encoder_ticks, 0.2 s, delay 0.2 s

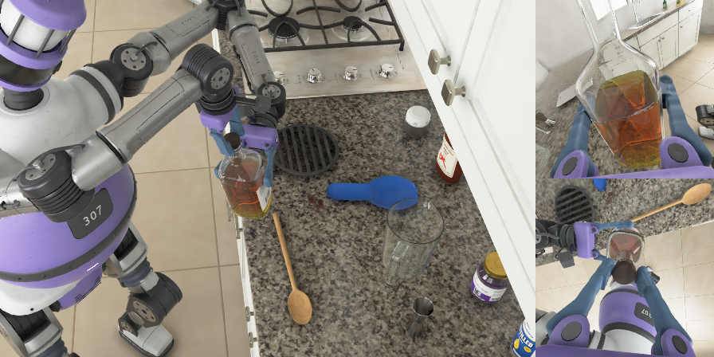R joints 119 -19 -79 55 -68 92 -115, 400 209 1211, 5 22 -97, 25 -95 -20, 34. L joints 62 92 -73 125 -11 35 -98, 405 239 1078, 35 -92 -18, -94 -33 -12, 98. Torso joints 232. Camera 1017 -504 2171, -39 53 -75, 79 61 2
3403,1835,1144,2675,1280,3100,743,34,2755,3094,1216,3475,1927,2444,928,98,232

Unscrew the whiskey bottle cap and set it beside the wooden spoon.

3388,1831,1178,2670,1249,3124,379,25,2757,3096,1221,3478,1915,2442,947,88,233
